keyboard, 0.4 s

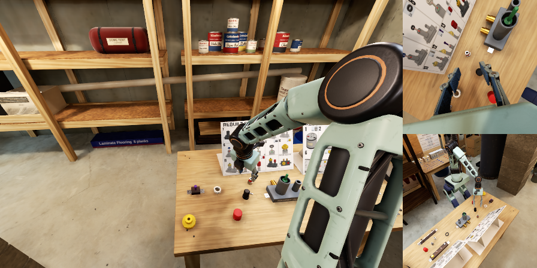R 211 561 511, 27 93 27, 71 0 -71, 57. Base. Camera 696, 0 56 83, 100 0 0

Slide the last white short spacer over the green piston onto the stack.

> a84 f44 w5 i1 q10
